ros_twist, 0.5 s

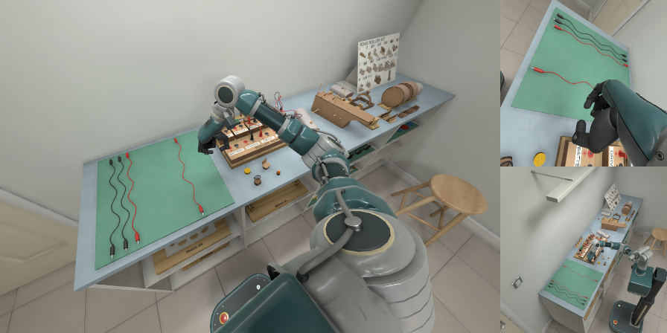R 519 -192 956, -9 -16 -98, 41 89 -18, 12, tips 18 27 106, 18 66 107, 6 43 74, -10 40 66, -21 39 59. Base. Head -36 52. Camera 115 -48 1397, 50 -36 -79, -58 -81 0

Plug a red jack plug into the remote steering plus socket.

twist: {linear: {x: -0.080, y: 0.186, z: -0.052}, angular: {x: 0.33, y: 0.53, z: 0.29}}
gripper: {position: 0.012}
thumb: {thumb_x: 0.000, thumb_y: 0.000, thumb_z: 0.000}
index: {index_x: 0.000, index_y: 0.000, index_z: 0.000}
middle: {middle_x: 0.000, middle_y: 0.000, middle_z: 0.000}
ring: {ring_x: 0.000, ring_y: 0.000, ring_z: 0.000}
little: {little_x: 0.000, little_y: 0.000, little_z: 0.000}
cmd_vel: {linear: {x: 0.000, y: 0.000}, angular: {z: 0.000}}
head: {pan: 0.00, tilt: 0.00}
